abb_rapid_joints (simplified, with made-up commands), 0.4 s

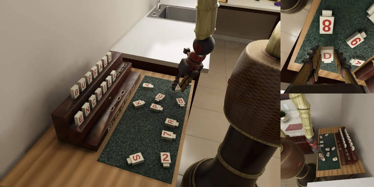R joints -35 39 22 127 46 -26 -150, 397 153 65, 31 -16 -94, 62 78 7, 33. Torso joints 414. Camera 76 970 645, 45 -67 -60, -81 -59 5
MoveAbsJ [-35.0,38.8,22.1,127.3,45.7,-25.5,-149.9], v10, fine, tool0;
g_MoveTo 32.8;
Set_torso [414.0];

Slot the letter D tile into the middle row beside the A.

MoveAbsJ [-32.4,29.2,31.8,122.9,29.7,-31.8,-107.1], v200, fine, tool0;
g_MoveTo 24.9;
